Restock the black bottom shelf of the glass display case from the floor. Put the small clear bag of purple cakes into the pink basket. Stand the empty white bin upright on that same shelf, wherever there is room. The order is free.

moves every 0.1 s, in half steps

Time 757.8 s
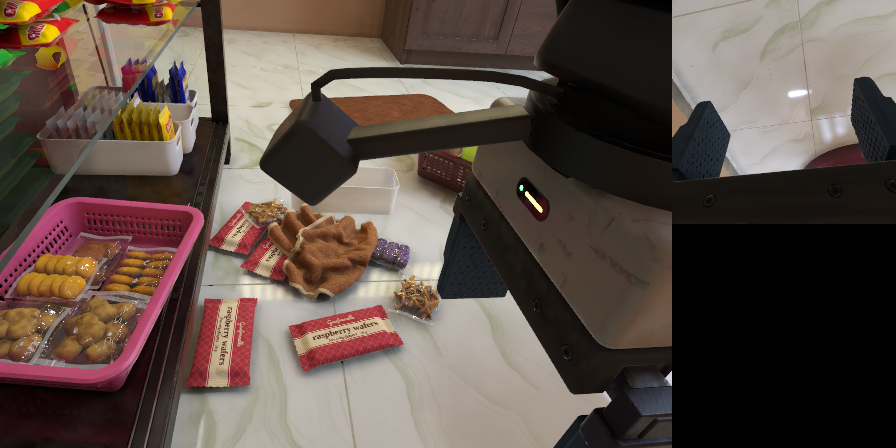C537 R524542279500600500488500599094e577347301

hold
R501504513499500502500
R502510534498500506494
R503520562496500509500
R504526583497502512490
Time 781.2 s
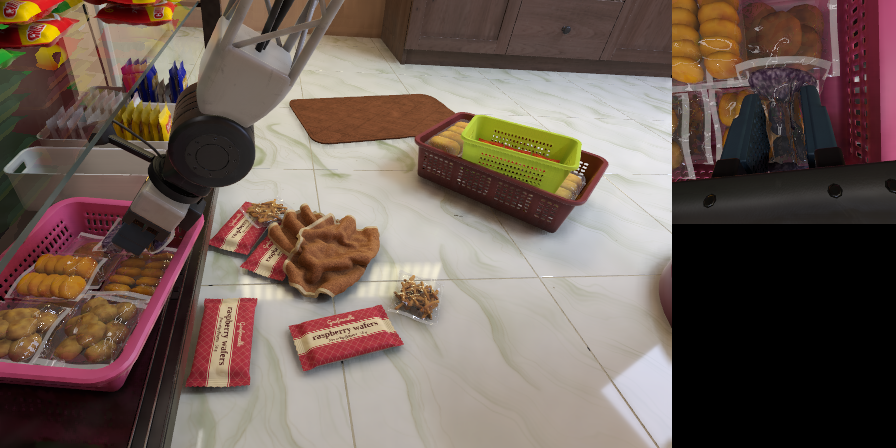C537 R439595361439579497496500600027e554423360

R497524501
R497514501
hold
R500498500
hold
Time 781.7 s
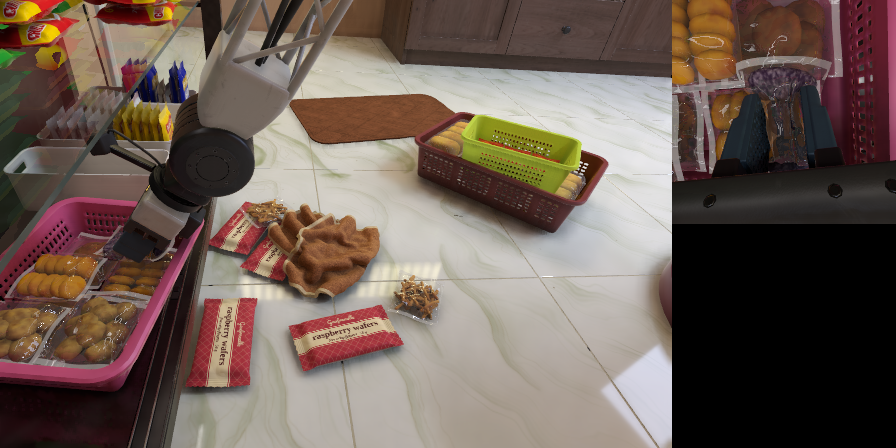C537 R438597361439579497496500600027e555427360

hold
hold
R500500500500500500539
hold
hold
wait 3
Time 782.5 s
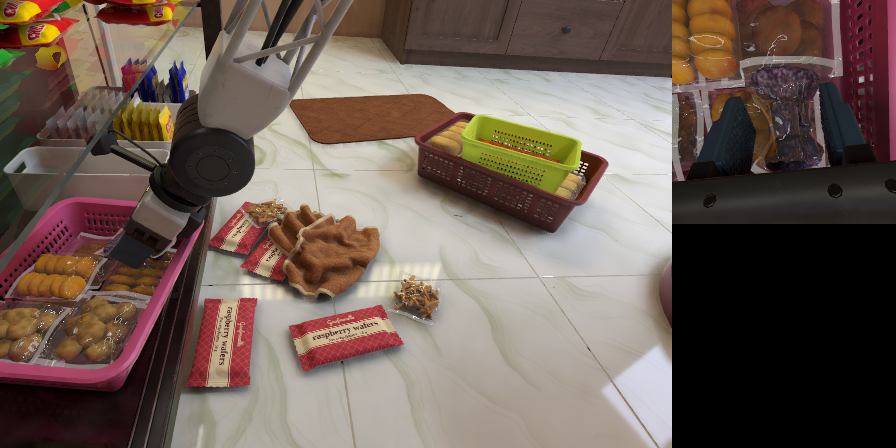C537 R438597361439579497496500600051e555427360

hold
hold
hold
R503488499
R507468500500500500503
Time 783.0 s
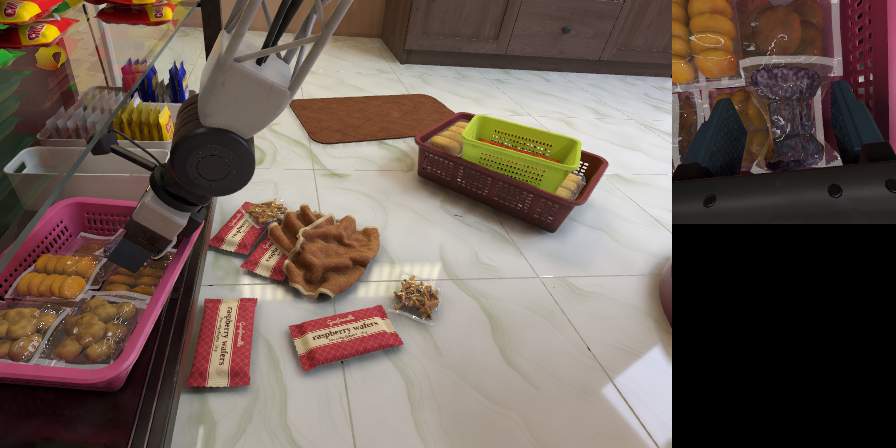C537 R439597361439579497496500600066e555426360

R519448500
R538438503500500500510
R564448503
R587468506500500500506
R604488505e503436507
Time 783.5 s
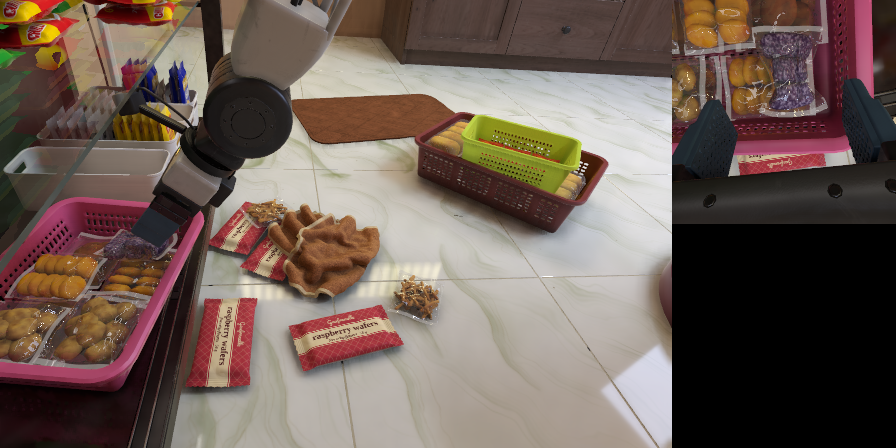C537 R449584361438579497496500600081e555406361

R606490506500500500506
R604490505
R598492506
R578494505
R556498502
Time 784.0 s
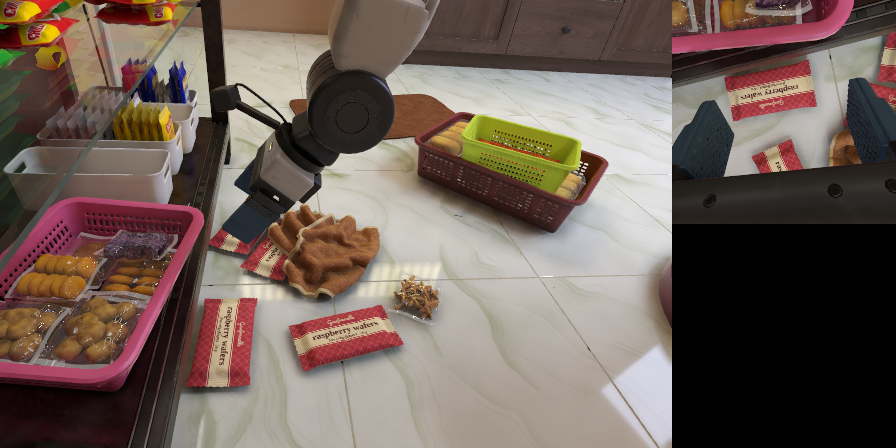C537 R477581363438579497496500600088e557394362

R529498500
R512500500500500500503
R502500501
hold
hold
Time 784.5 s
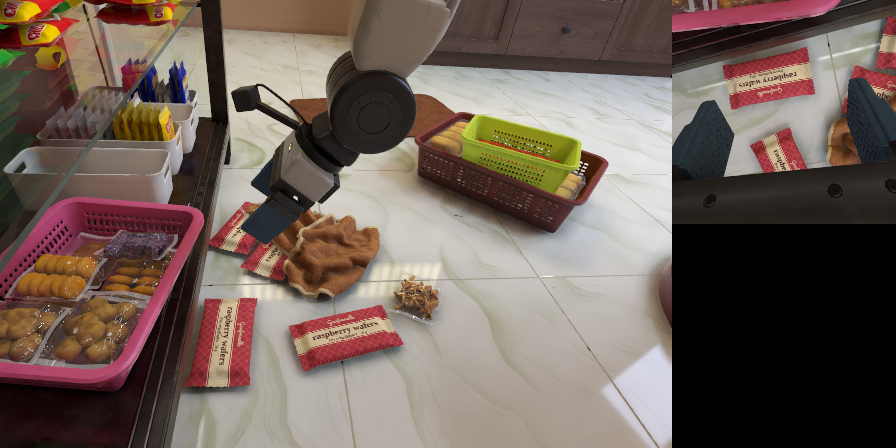C537 R481581363438579497496500600091e557392362

hold
hold
hold
hold
hold
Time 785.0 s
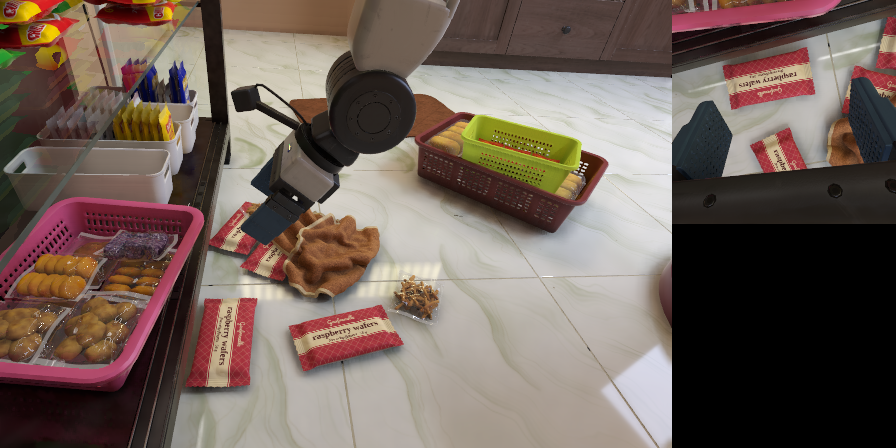C537 R481581363438579497496500600091e557392362

hold
hold
hold
hold
hold
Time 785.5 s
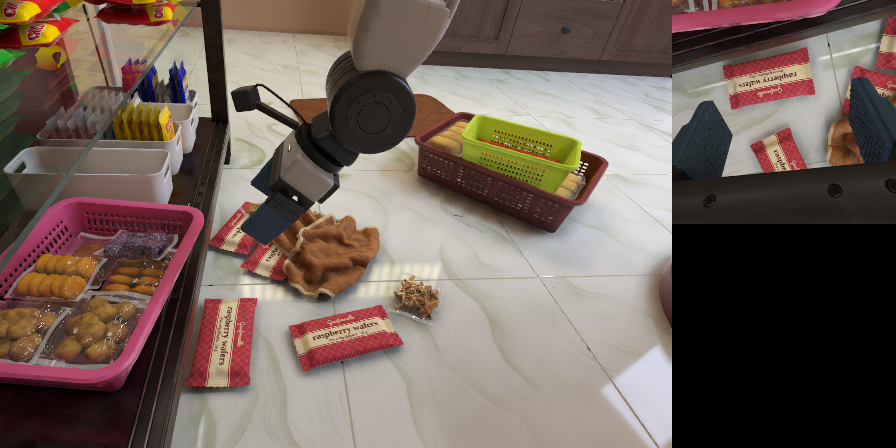C537 R481581363438579497496500600091e557392362

done
